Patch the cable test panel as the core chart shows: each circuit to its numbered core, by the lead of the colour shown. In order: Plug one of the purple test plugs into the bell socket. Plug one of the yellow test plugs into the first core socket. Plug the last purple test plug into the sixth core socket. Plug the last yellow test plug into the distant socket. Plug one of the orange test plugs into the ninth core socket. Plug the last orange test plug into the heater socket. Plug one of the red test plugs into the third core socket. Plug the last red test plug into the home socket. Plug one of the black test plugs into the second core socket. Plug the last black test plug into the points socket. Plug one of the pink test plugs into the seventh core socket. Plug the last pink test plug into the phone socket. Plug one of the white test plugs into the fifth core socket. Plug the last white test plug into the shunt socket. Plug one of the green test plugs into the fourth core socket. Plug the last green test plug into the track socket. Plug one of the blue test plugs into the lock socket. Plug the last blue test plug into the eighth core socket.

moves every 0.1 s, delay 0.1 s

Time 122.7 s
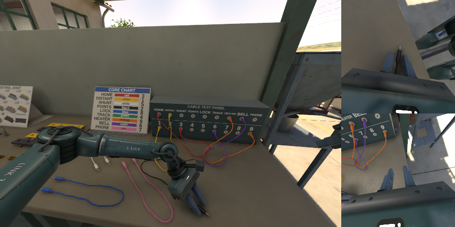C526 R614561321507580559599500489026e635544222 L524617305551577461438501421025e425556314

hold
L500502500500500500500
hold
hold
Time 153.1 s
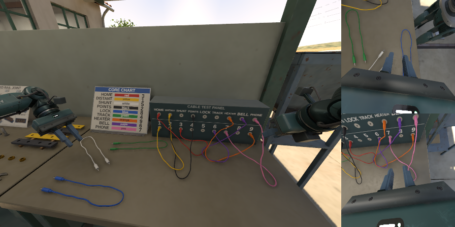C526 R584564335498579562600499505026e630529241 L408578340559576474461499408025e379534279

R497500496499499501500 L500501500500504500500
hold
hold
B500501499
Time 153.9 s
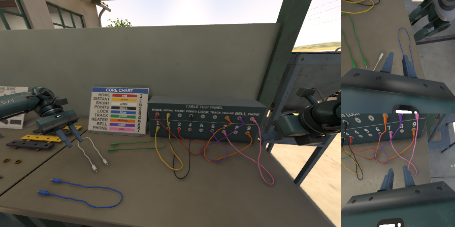C526 R582564332496579561600500506026e631529240 L408579340557576469453499412025e380534282

R500500500 B499521438
B499520441
B499516451
B499510468
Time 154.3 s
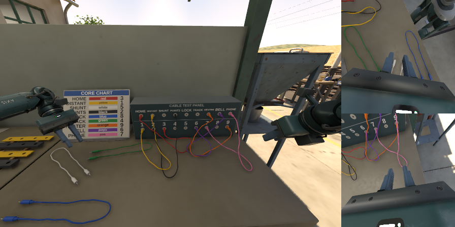C526 R582564332496579561600500506026e631529240 L408579340557576469453499412025e381534282

hold
hold
hold
hold
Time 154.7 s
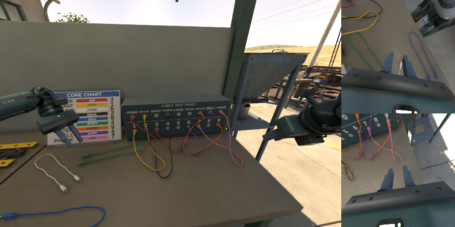C526 R582564332496579561600500506026e631529240 L408579340557576469453499412025e381534282

hold
L488511500
L476524500501500500500
L464537500
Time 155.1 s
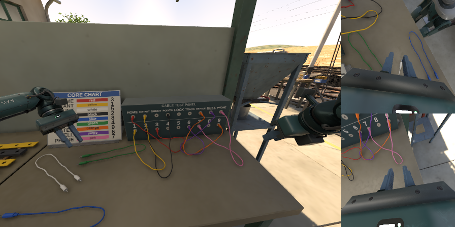C526 R582564332496579561600500506026e631529240 L407580340557576469453499412025e380534282

L461542499501501500500
L470544497
L484540497
L496531497
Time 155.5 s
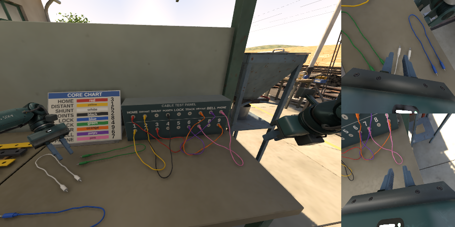C526 R582564332496579561600500506026e631529240 L393597339557576469452500412025e381541285

L502520497
L503510498
hold
hold
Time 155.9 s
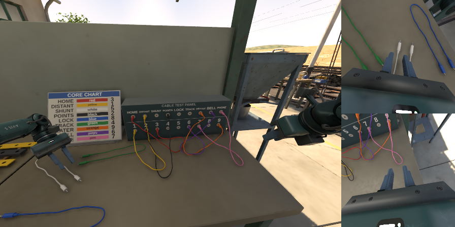C526 R582564332496579561600500506026e631529240 L392606338556577469452500412025e381545285

hold
L506504497
L512508493e494497491
L516511489e492497489
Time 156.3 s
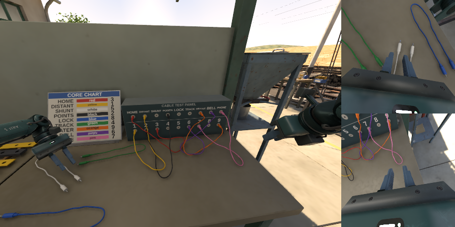C526 R582564332496579561600500506026e631529240 L394607337556577469452500412025e381545284

L516513489e492501488
L514516491e494506492
L510516494e496507494
L506515495
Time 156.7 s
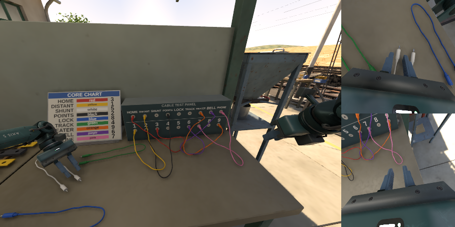C526 R582564332496579561600500506026e631529240 L400613333556577469452500412025e378545280

L504512497
hold
hold
L500501501
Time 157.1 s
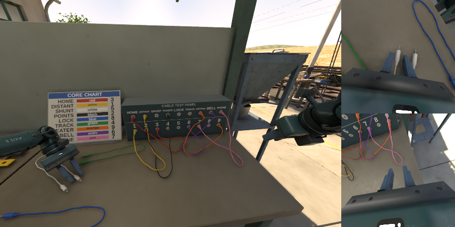C526 R582564332496579561600500506026e631529240 L401617332556577469452500412025e377547280

L500501501500500500474
hold
hold
hold
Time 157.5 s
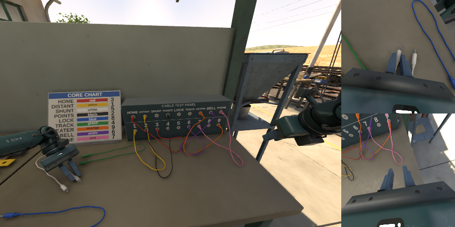C526 R582564332496579561600500506026e631529241 L401617332556577469452500412011e377547280

hold
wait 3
L501490500
L505479499500498500500
L518468496500490500500
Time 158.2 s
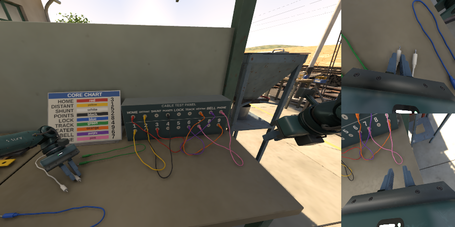C526 R582564332496579561600500506026e631529240 L401616332556577469452500412010e377547279

L533465492500482499500
L546466490500476499500
L552470491499472499500
L557475496499470499500
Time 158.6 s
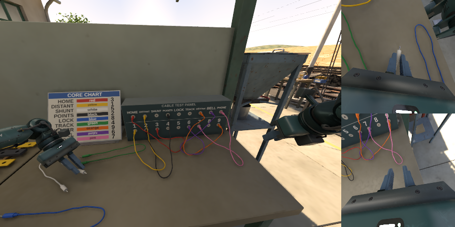C526 R582564332496579561600500506026e631529240 L413603330561577483473500404010e371545267

L559480501499469498500
L560485505499469498500
L558488509500470499500
L554491512500472500500e507490518
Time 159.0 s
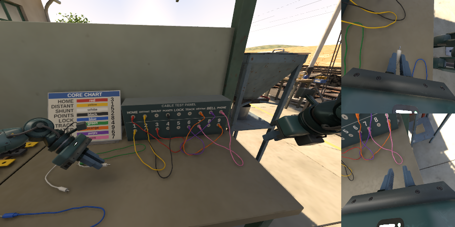C526 R582564332496579561600500506026e631529240 L438594330564576510516500401010e368546258

L551493513500474500500e510485528
L546496513500476500500e514480533
L544497512500478499500e519479538
L543497513500478500500e523485543
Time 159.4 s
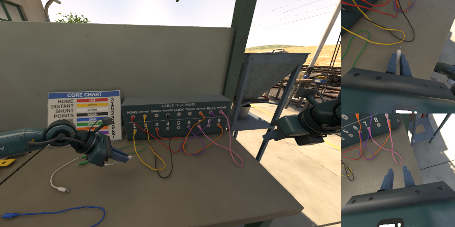C526 R582564332496579561600500506026e631529240 L459590335556576533551500414010e372540268

L545497514500477500500e531493550
L547497516501475499500e541494554
L551497518501474499500
L552497520501472499500
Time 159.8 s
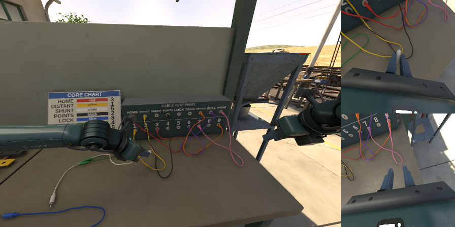C526 R582564332497579561600500506026e631529240 L478589341542575550576500435010e385536288

L554498522501471499500
L554499523501471500500
L550500527501470500500e586497530
L546501533501469500500e585500519
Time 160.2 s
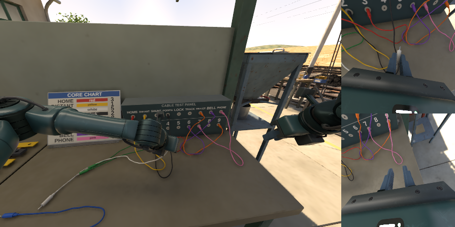C526 R582564332497579561600500506026e631529240 L501588350520575564595500470010e416533310

L535504541501473499500e572507510
L519507551501479499500e552512504
L505507554500486499500
L497507550500493500500
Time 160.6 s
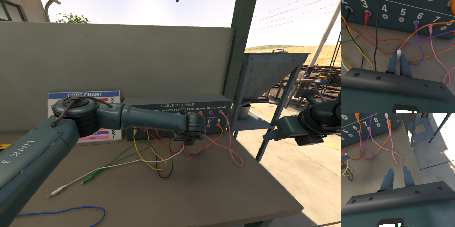C526 R582564332496579561600500506026e631529240 L515590367494574567600500508010e446536315

L495505540
L495503528
L496502518
hold
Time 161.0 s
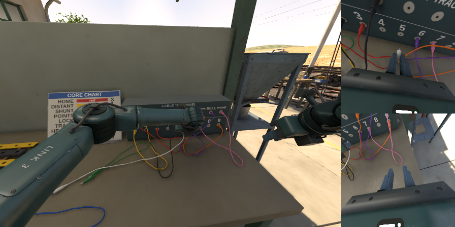C526 R582564332496579561600500506026e631529240 L515592383490574566599500515010e453540315

hold
hold
hold
L499500501
hold
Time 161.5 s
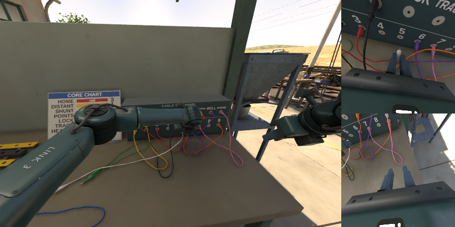C526 R582564332496579561600500506026e631529240 L514593385490574567599500514010e453540315

hold
hold
L498499506
L496497513
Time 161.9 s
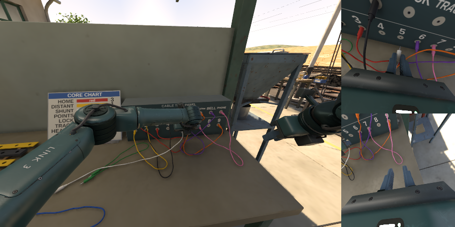C526 R582564332496579561600500506026e631529240 L514593385490574567599500514010e453540315

L496497517500500499500
L498498517
L498502514
L499506511
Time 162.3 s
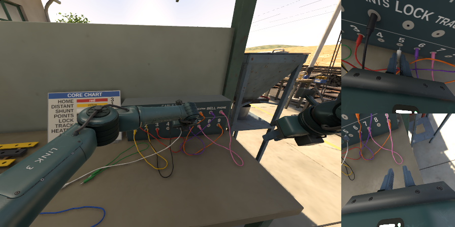C526 R582564332496579561600500506026e631529240 L512592392491574566599500514010e455541315

L499512507
L500515504
L500516501
L500514501
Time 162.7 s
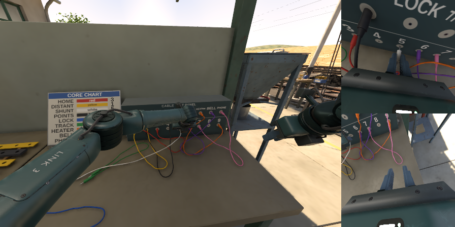C526 R582564332496579561600500506026e631529240 L512597395490574567599500514010e457545315

L500508502
L500503503
L499500505
L499500505
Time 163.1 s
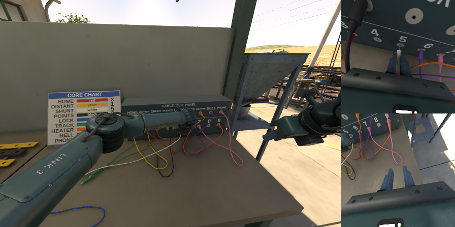C526 R582564332496579561600500506026e631529240 L512600396491574567599500514010e457547315

L499500505
L500499505
L500499504
hold
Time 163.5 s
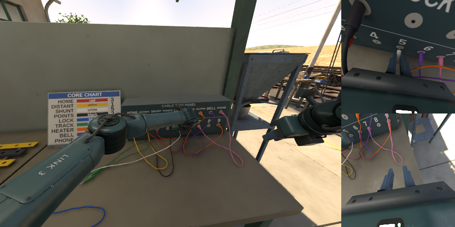C526 R582564332496579561600500506026e631529241 L512600397490574566599500514010e459547315

hold
L499500506
L498500509
L498499511
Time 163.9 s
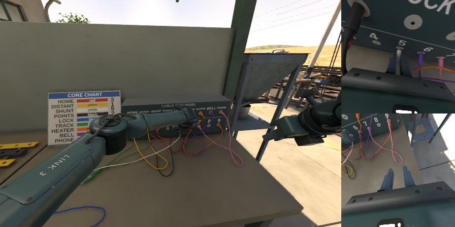C526 R582564332496579561600500506026e631529241 L512600398490574566599500514010e460548315

L498499511
L498500513
L498500514
L498500511
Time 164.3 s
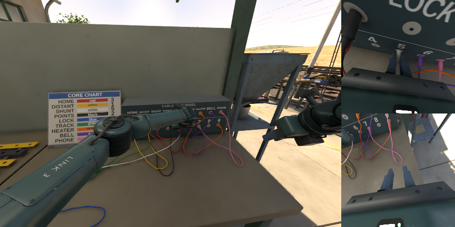C526 R582564332496579561600500506026e631529241 L512600400490575565599500515010e462549314

hold
hold
L498500508
L499500504
L499500501
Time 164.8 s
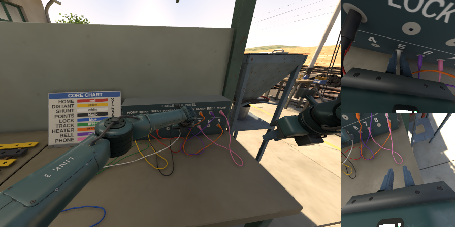C526 R582564332496579561600500506026e631529241 L511600400490576565599500515010e463549314

L500500499502500500515
L500500499
hold
hold
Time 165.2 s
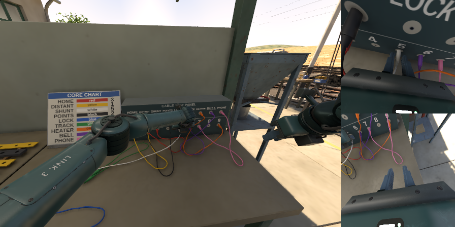C526 R582564332496579561600500506026e631529240 L511600400490574566599500514024e461548314

L500499498
L501491488
R498500500500499500500 L503481477
R487502503500492500500 L504468469
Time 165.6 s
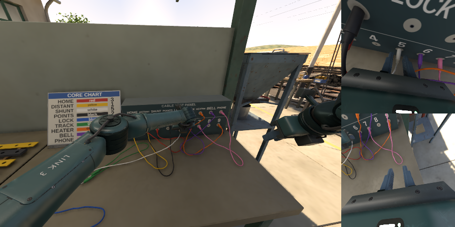C526 R582564332496579561600500506026e631529240 L512599397490574566599500515025e459547314

R474505507500484501500 L504458465
R461508511501476501500 L497450472500501500500
R452509513501470500500 L488449481499502500500
R446510515501466500500 L471463482498505500500e459475496
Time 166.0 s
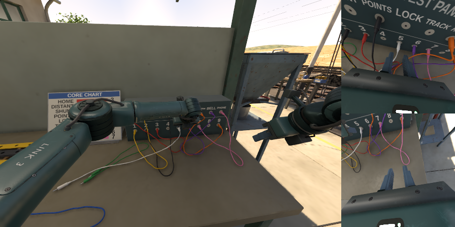C526 R572566335483579559596501526026e629528245 L513582385491574567599499514025e450536315

R445510515501466501500 L456484477498508500500e439483493
R445510514501466501500 L446497473498510500500
R445510514501466501500 L444500472498510500500
R445511513500466501500e474506545 L444501472497510500500
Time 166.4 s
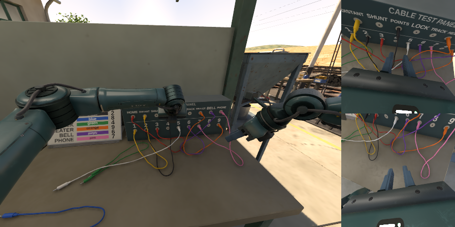C526 R550570341457578545573500568026e623527260 L497572376498575566600500504025e428528312

R446511513500466501500e469510546 L445501473497510501500
R447510513501466501500e463515547 L446498473497510501500
R448510513501466501500e457518546 L445494472498510501500
R451509512501468502500 L446491472498509500500
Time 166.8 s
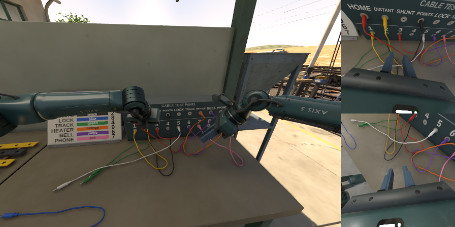C526 R527574346440578519532501595026e610531279 L474572364507577564599500489025e400529301

R454509511501470501500 L447488473498509500500
R463507510501476501500 L454487476498509500500
R472505508500482501500 L461488480498508501500
R486503504500490500500 L472491486498505501500
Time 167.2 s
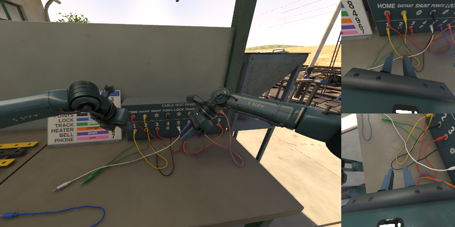C526 R508578351436577493490501599026e590538295 L452567353515578561597500476025e380534282

L481493490499503501500
R501500501501500500500 L490496495
L497499498500501500500
hold
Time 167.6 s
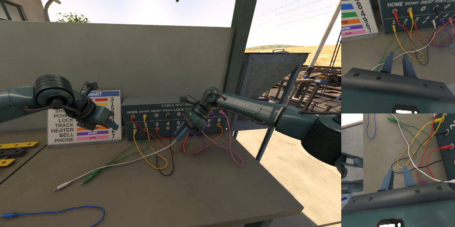C526 R504579352437577487481500598026e583540298 L443564348517579559596501471025e374537273

hold
B500500501
B499505509
B498512523
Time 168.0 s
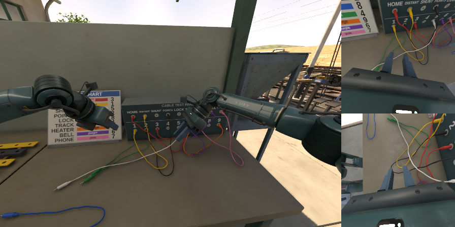C526 R504579352437576488481500598026e583540298 L443564348517579559596501471025e374537273

B497521539
B495527552
B494530558
B494530558
